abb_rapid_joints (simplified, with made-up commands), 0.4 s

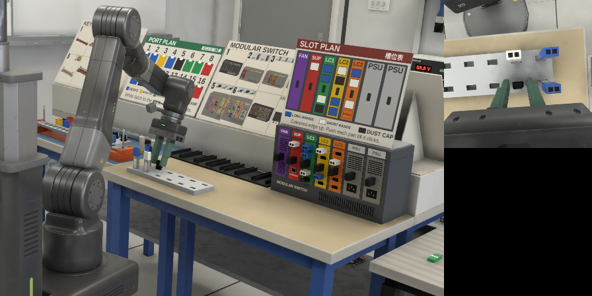R joints -13 36 77 8 85 23, 506 65 40, -33 7 -94, 21 98 0, 30. Torso joints 286. Base. Camera -1108 -1046 574, 85 47 -24, 50 -86 7
MoveAbsJ [-12.5,35.5,77.5,8.0,85.2,22.7], v10, fine, tool0;
g_MoveTo 30.5;
Set_torso [286.3];
Set_base [0.0,0.0,0.0];

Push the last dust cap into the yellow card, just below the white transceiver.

MoveAbsJ [-12.5,35.6,77.3,8.0,85.4,22.7], v10, fine, tool0;
g_MoveTo 0.4;
Set_base [0.1,0.0,0.0];
